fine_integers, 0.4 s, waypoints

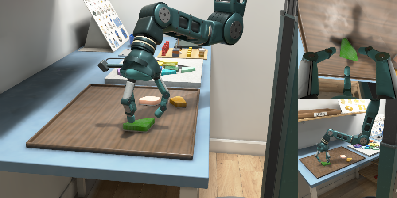R 355 283 54, 0 -1 -100, -44 -90 1, 68, tips 0 -43 153, 36 21 153, -37 21 153. Base. Camera 262 1184 395, 8 -94 -32, -100 -8 0
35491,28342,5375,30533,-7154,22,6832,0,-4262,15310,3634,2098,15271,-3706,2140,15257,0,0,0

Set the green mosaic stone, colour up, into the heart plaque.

35376,28389,2602,30630,-7026,-61,4961,0,-3244,15214,2768,1587,15272,-2901,1664,15262,5,1,0
